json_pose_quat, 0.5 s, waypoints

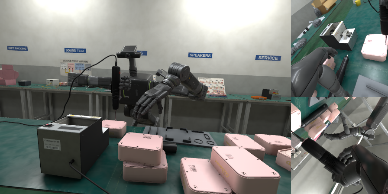R 548 91 231, 99 -10 9, 11 99 -4, 40, tips 16 21 125, 21 75 126, 5 75 125, -12 75 122, -28 69 109. L 621 285 134, -2 -18 -98, -82 57 -8, 96, tips 15 22 118, 21 -115 119, 4 -116 120, -13 -116 117, -29 -113 96. Base. Camera 1165 436 303, -94 -29 -17, -30 95 5
{"right": {"position": [0.548, 0.091, 0.231], "rotation": [0.737, 0.021, 0.674, -0.055], "gripper": 0.040, "thumb": [0.016, 0.021, 0.125], "index": [0.021, 0.075, 0.126], "middle": [0.005, 0.075, 0.125], "ring": [-0.012, 0.075, 0.122], "little": [-0.028, 0.069, 0.109]}, "left": {"position": [0.621, 0.285, 0.134], "rotation": [0.051, 0.458, -0.884, 0.073], "gripper": 0.096, "thumb": [0.015, 0.022, 0.118], "index": [0.021, -0.115, 0.119], "middle": [0.004, -0.116, 0.120], "ring": [-0.013, -0.116, 0.117], "little": [-0.029, -0.113, 0.096]}, "base": [0.000, 0.000, 0.000]}

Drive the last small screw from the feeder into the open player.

{"right": {"position": [0.548, 0.090, 0.227], "rotation": [0.737, 0.021, 0.673, -0.055], "gripper": 0.025, "thumb": [0.014, 0.040, 0.120], "index": [0.021, 0.063, 0.123], "middle": [0.004, 0.070, 0.124], "ring": [-0.012, 0.073, 0.122], "little": [-0.028, 0.070, 0.109]}, "left": {"thumb": [0.015, 0.021, 0.118], "index": [0.021, -0.114, 0.119], "ring": [-0.013, -0.115, 0.117], "little": [-0.028, -0.114, 0.095]}}
